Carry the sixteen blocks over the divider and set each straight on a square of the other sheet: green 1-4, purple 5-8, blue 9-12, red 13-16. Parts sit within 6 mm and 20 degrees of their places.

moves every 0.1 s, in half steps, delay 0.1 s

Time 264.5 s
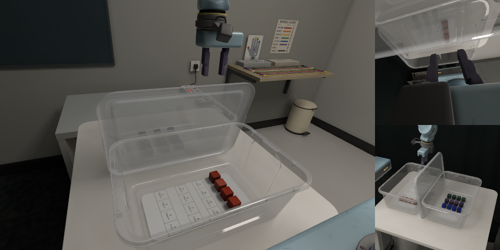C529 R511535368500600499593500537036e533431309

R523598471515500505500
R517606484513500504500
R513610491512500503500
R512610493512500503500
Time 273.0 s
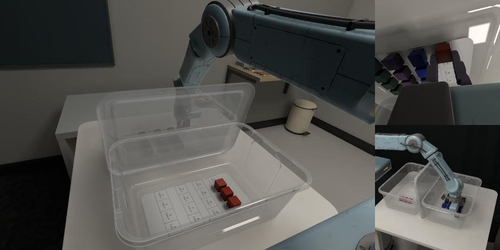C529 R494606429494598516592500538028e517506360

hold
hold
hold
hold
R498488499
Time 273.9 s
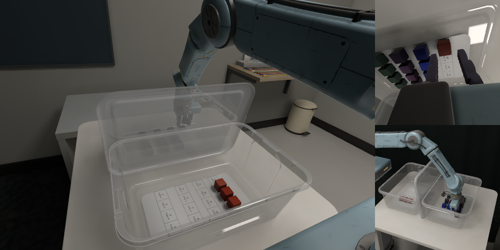C529 R494597428494598516592500538036e516497358

R510398474498500499500
R514392467
R514394462
R515396456496498498500
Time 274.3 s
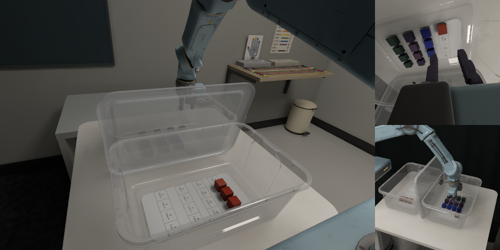C529 R497571420494599516592500538036e517476350

R517400451
R519404447495500497500
R522408442495500497500
R525414434495500497500
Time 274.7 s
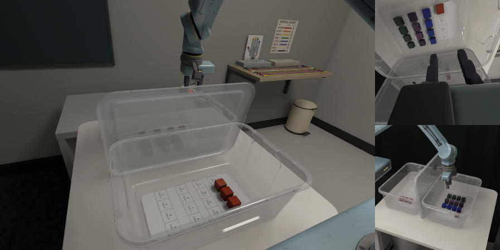C529 R500553410495599513592500538036e521457338

R529416423
R531426417495498497500
R535436415493498497500
R536446407493500497500
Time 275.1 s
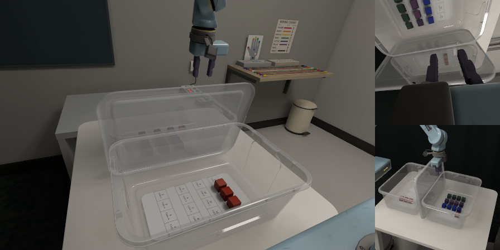C529 R507537393496599510592500539036e528441323

R537460400495500497500
R539486397493500497500e530452433
R538516403492500498500e520468450
R532552416492498498500e506488478
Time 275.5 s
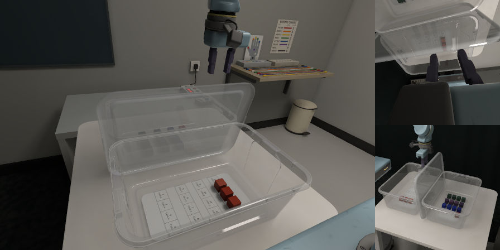C529 R515534372497600506592500539036e535430309

R526580433493498497500e490508511
R516600452
R513606464496500498500
R512606470496500498500
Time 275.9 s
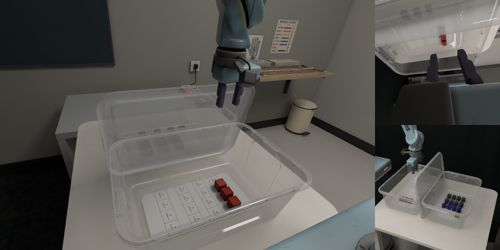C529 R519554360499600502592500540036e531435315

R510608474496500498500
R507610477
R507608481
R505604485
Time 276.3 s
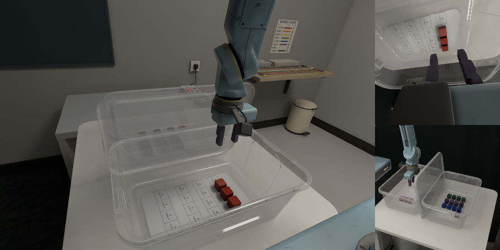C529 R521578355500600500592500540036e527448333

R504596487
R502576492500500500500
R502558496
R500536500
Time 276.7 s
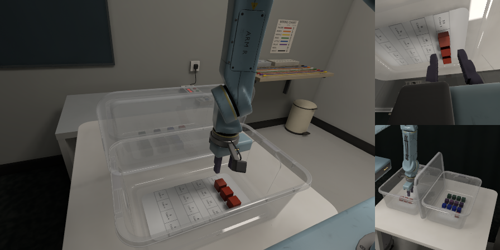C529 R522595353500600500592500540036e526463347

R500518500
R500508500
R500504500
hold
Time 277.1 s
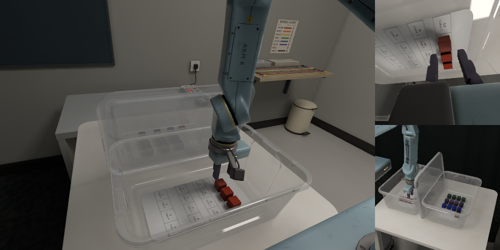C529 R522598353500600500592500540036e526466348

hold
hold
R500512500502502501500
R500526500504502502500
R500536500504502502500
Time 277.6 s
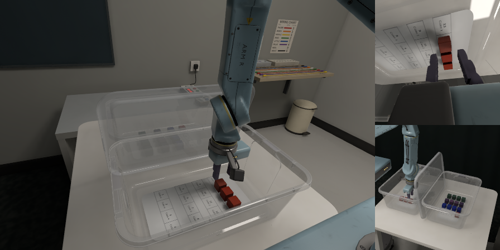C529 R522601353499600501592500539036e527468351

R500534500
R503528499
R504518502
R504508502
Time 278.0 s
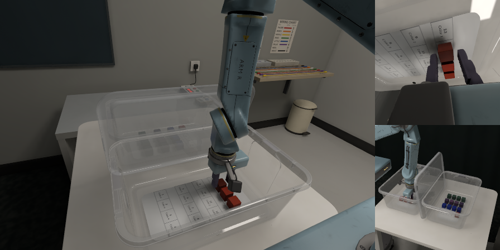C529 R522606353499600502592500538036e527474355

hold
hold
hold
R500500500502500501464
hold
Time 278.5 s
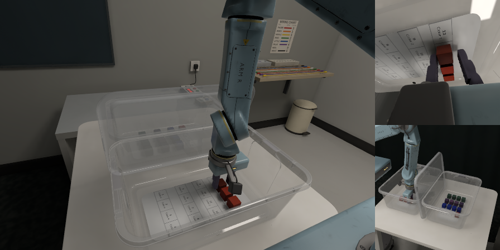C529 R522607353499600503592500539036e528475355

hold
hold
hold
hold
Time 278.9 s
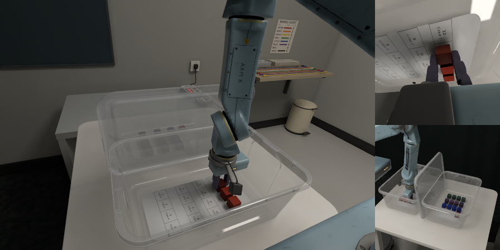C529 R522607353498600503592500538025e528475355

hold
hold
R500490500498500499500
R499478502
R500464500
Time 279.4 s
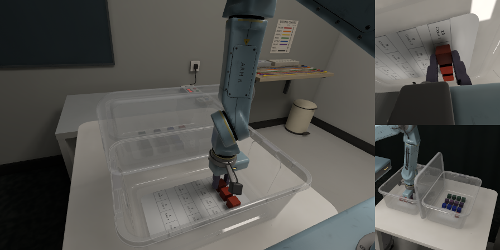C529 R522605353499600502592500538025e528472354

R500450500
R499430502
R498412504
R498398508
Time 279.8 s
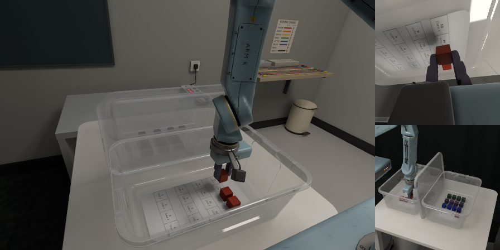C529 R522593354499600503592500538025e528458344

R497394510
R496392513
R496394513
R494392517
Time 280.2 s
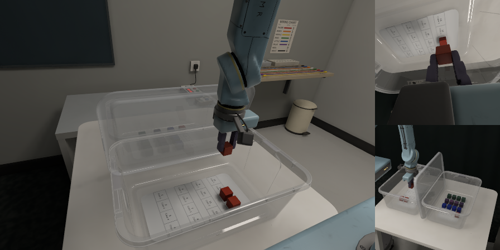C529 R522570356499600502592500538025e530440324

R493394519
R493392523e518456426
R492396525
R487400536
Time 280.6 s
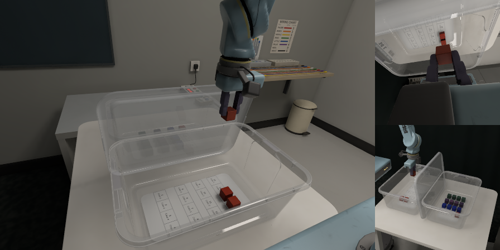C529 R520543361499600502592500538025e534430308

R482410551
R473432569
R466456588
R463496595
